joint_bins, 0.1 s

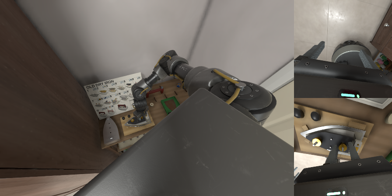R joints 68 32 -117 102 -55 -26 -29, 396 -235 861, 0 0 -100, 10 -100 0, 34. L joints 0 4 129 37 3 -40 118, -57 451 570, 0 0 -100, 93 -36 0, 110. Torso joints 925. Base. Head -40 55. Camera 105 -46 1610, 44 -37 -82, -64 -77 0

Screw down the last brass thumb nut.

134 125 118 129 135 131 88 78 129 127 128 131 128 126 128 255 127 128 128 128 128 128
